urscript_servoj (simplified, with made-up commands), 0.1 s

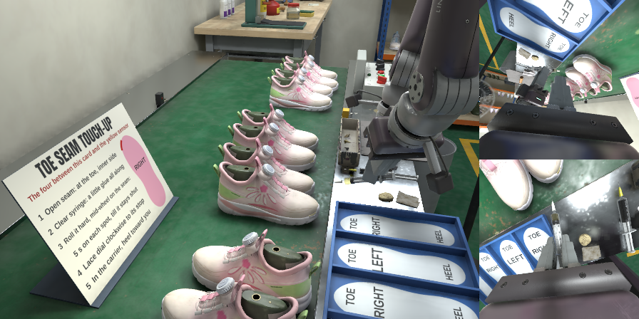R joints -51 40 57 63 -29 15 -84, 342 114 84, 17 2 -98, -31 -95 -7, 16. L joints 38 55 1 123 -113 -38 2, 351 260 181, 17 -58 -80, 96 29 -1, 0. Torso joints 853. Base. Camera 448 915 512, 19 -87 -46, -98 -21 0
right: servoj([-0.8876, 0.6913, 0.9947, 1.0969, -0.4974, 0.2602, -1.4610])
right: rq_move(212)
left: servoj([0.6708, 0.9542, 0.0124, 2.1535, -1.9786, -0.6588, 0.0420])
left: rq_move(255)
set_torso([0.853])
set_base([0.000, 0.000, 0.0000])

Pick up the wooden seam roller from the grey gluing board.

right: servoj([-0.9195, 0.5934, 1.1966, 1.0314, -0.9302, 0.2686, -1.0624])
right: rq_move(255)
left: servoj([0.6011, 0.9545, 0.0169, 2.1303, -1.9473, -0.6380, -0.0595])
set_base([0.000, 0.000, -0.0001])
